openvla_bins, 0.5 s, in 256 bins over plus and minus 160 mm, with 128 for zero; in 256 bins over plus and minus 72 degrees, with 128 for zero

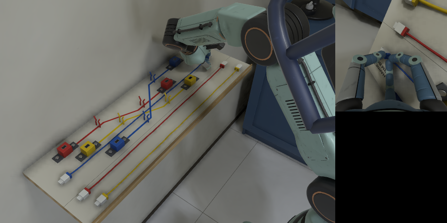R 128 -180 1204, 40 15 90, -45 89 6, 8, tips 0 -23 147, 6 -1 139, -7 -1 139. Base. Camera 728, 0 -71 -70

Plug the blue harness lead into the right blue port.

128 125 125 128 128 130 21 128 128 128 128 128 128 128 128 128 128 128 128
